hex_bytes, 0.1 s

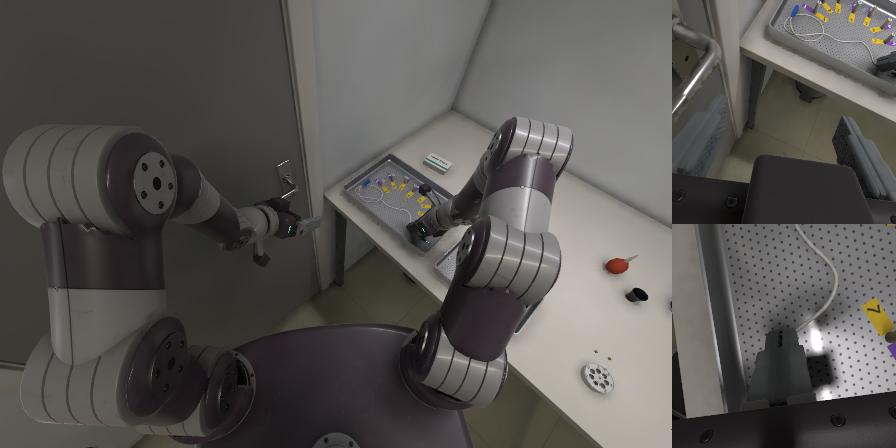R 236 729 475, -32 88 34, 73 0 68, 1. L -89 567 412, 46 64 62, 83 -7 -55, 94. Camera 756, 0 83 56, 100 0 0

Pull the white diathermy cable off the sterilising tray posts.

7FF8008007F98097FCFF6800800800800800800000
